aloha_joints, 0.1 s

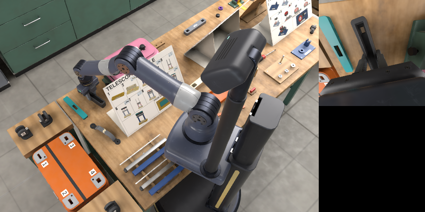R joints -3 74 46 1 60 11, 676 34 856, -1 1 -100, -15 -99 -1, 29. Torso joints 587. Base. Camera -105 671 2189, 27 -48 -84, -87 -49 0
[-0.052, 1.285, 0.808, 0.010, 1.055, 0.199, 0.27, 0.587, 0.000, 0.000, 0.000]

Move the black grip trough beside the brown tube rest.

[-0.099, 1.215, 0.882, 0.005, 1.040, 0.162, 0.00, 0.587, 0.000, 0.000, 0.001]
